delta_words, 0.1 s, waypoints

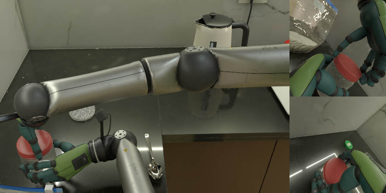R -279 570 569, 0 100 0, -50 0 86, 80, tips 15 6 126, 21 102 125, 4 101 125, -13 98 122, -28 98 105. L -277 620 581, -89 21 41, 42 1 91, 85, tips 15 -1 126, 21 -103 125, 4 -99 125, -13 -99 121, -28 -97 106. Camera 689, 0 60 80, 100 0 0

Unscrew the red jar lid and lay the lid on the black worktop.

R down 1 near 1 tipaway 0 close 17t502539495i499477504m500487501r500496500l500500500 L near 1 tipaway 0 close 16t502456496i499523504m500513500r500507501l500499500
